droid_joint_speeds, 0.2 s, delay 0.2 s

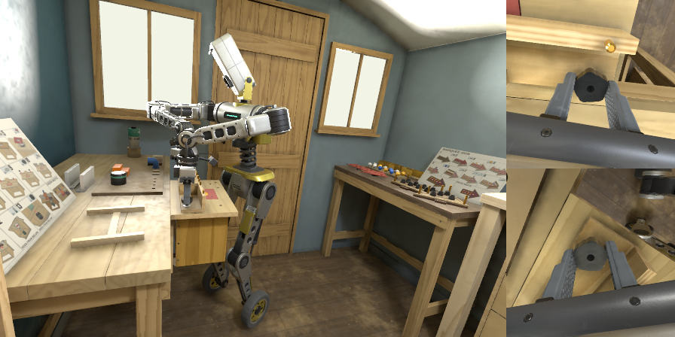R joints 88 25 -101 115 83 -80 165, 344 -49 921, 0 0 -100, -96 -28 0, 36. L joints 95 40 -110 90 94 -73 -166, 486 205 921, 0 0 -100, 58 81 0, 36. Torso joints 442. Base. Camera 940 885 1251, -73 -63 -25, -67 74 10

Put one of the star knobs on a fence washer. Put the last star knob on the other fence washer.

[-0.01, 0.02, 0.01, -0.01, 0.03, 0.01, -0.03, 0.57, 0.00, 0.00, 0.00, 0.01, 0.00, 0.00, 0.00, 0.57, 0.000, 0.000, 0.000, 0.00]
